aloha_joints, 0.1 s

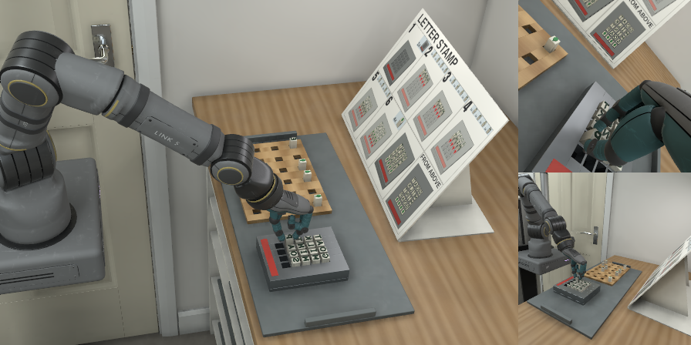R joints 69 26 49 110 -10 19 -18, 503 -166 60, 0 0 -100, 100 -5 0, 7, tips 13 24 104, 14 49 106, 6 38 53. Torso joints 533. Base. Camera 232 -1017 913, 19 76 -63, 98 -22 3
[1.212, 0.447, 0.852, 1.916, -0.179, 0.329, -0.310, 0.08, 0.013, 0.024, 0.104, 0.014, 0.049, 0.106, 0.006, 0.038, 0.053, 0.533, 0.000, 0.000, 0.000]

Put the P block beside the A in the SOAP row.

[1.212, 0.443, 0.855, 1.914, -0.176, 0.335, -0.308, 0.14, 0.013, 0.019, 0.104, 0.013, 0.057, 0.106, 0.006, 0.037, 0.054, 0.533, 0.000, 0.000, 0.000]
